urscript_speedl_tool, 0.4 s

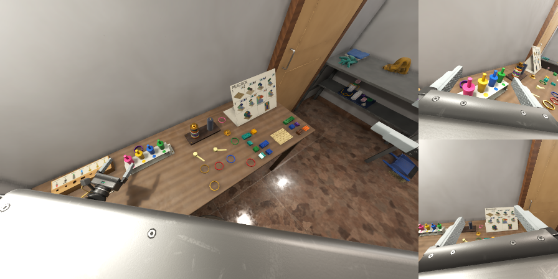R 441 231 227, -41 7 91, 88 -24 41, 110. L -431 624 294, 22 6 97, 97 0 -22, 110. Base. Head 8 55. Camera 815, 0 82 57, 100 0 0

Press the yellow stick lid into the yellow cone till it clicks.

halt
